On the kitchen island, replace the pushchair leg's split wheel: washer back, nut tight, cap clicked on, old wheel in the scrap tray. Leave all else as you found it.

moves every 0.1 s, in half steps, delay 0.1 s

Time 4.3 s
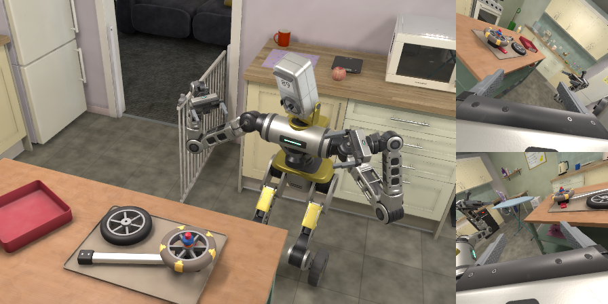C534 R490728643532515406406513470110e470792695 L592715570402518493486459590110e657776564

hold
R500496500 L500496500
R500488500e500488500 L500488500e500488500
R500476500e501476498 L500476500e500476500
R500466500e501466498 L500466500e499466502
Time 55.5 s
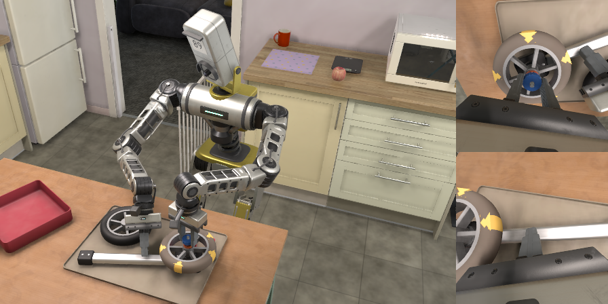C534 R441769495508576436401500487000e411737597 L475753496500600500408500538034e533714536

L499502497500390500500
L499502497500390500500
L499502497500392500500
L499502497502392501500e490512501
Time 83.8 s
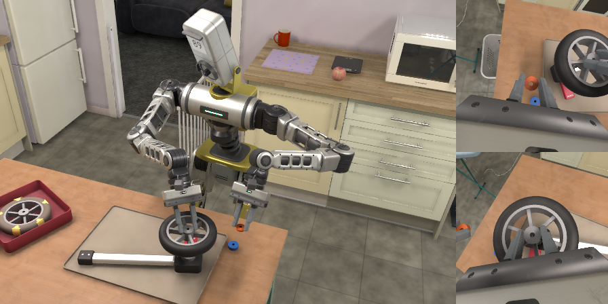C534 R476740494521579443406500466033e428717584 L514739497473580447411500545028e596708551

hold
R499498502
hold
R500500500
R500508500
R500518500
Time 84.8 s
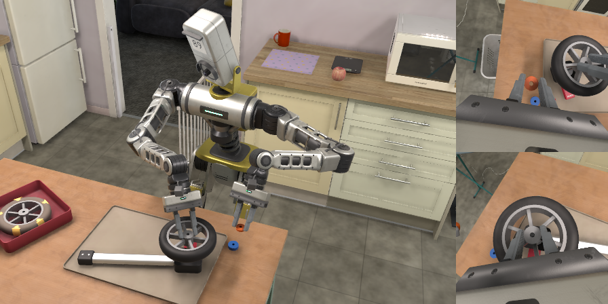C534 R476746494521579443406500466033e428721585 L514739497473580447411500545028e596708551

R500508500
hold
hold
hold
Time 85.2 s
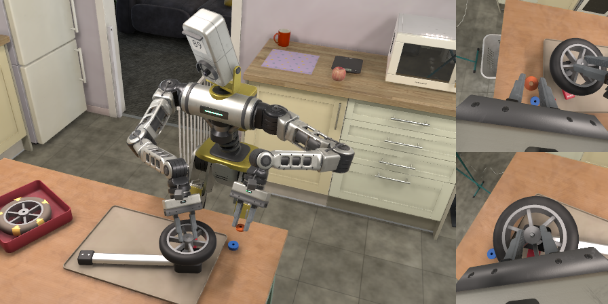C534 R476749494521579443406500466033e428722585 L514739497473580447411500545028e596708551

R500510500
R502522501
R499532502
R499534502
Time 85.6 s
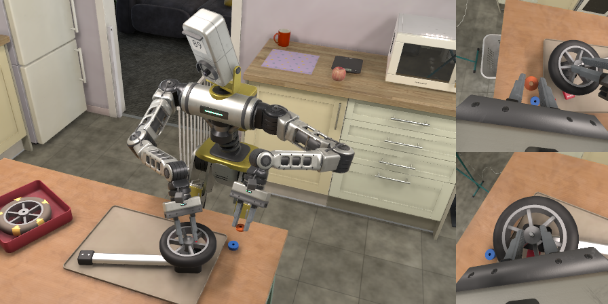C534 R476752494520579442406500466033e428724586 L514739497473580447411500545028e596708551

R500526500
R500518500
hold
hold
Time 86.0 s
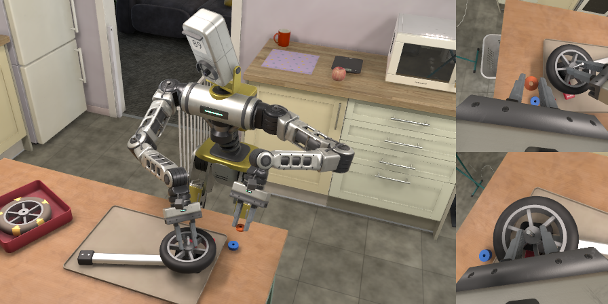C534 R476757494521579442406500466033e428727586 L514739497473580447411500545028e596708551

hold
R500502500500500500516
hold
hold
R500500500
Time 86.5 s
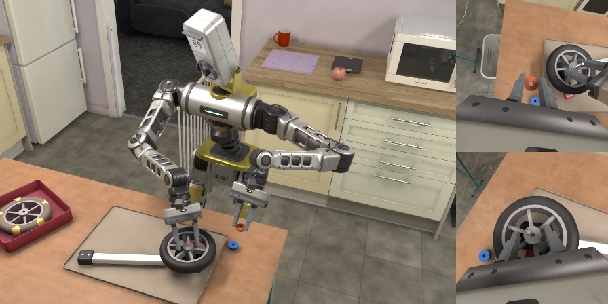C534 R476758494521579442406500466049e428727586 L514739497473580447411500545028e596708551

R500490500
R500474500
R500448500 L493500500
R502418501 L480502501500504500500
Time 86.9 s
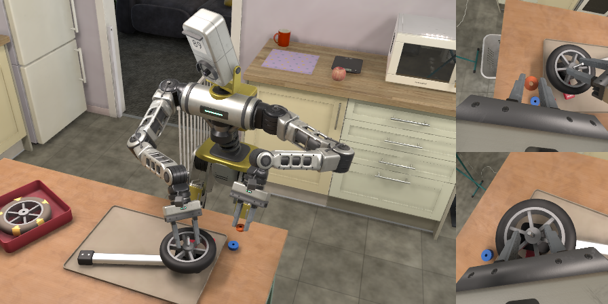C534 R476752494520579442406500466049e428724586 L514739497473580447411500545028e595708551

R496400499500500500460 L458504501500508500500
R483398501500500500460 L434506502500514500500
R455428499500506500460 L416508504500520500500
R420476497500516500480e462496513 L407508503500522500500
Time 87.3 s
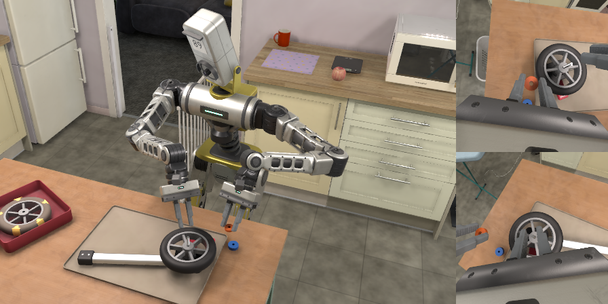C534 R473733494520579442406500467009e427715584 L503740498469581450415500552028e590709547

R398518497498520499500e448524521 L405508502500520500500
R394540497498522499500e446536527 L408508504500520500500
R405556499498520499500e452536526 L426506503499516502500
R421572500498516499500e461544527 L451504501499512502500
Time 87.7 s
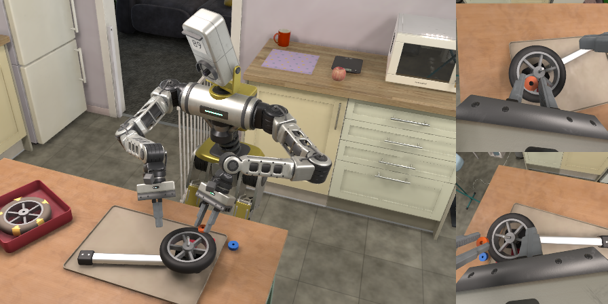C534 R452737494512578439402500481000e418717588 L483742499462581455424500565028e575710539

R442588500497510501500 L473502501
R468600498 L490502501500502500500
R487602498
R496596499
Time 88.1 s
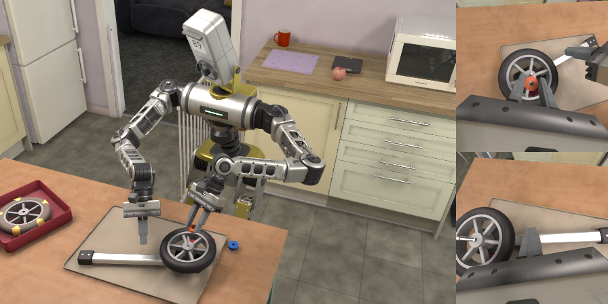C534 R441760493508578437401500487000e412730594 L478742499460581456426500568028e570711537

R500574500
R502548501
R502524501
R501520503
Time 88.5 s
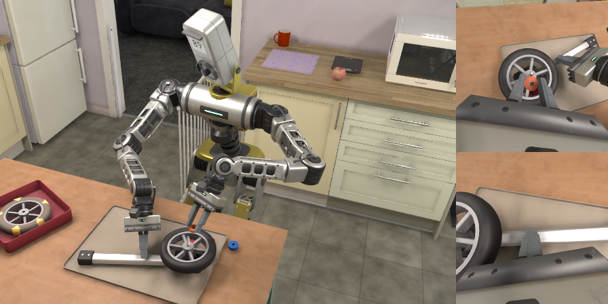C534 R441769493508576436401500487000e412735596 L478742499460580456426500568028e570711537

hold
hold
L498500499
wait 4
L499502497
hold
L501502496
hold
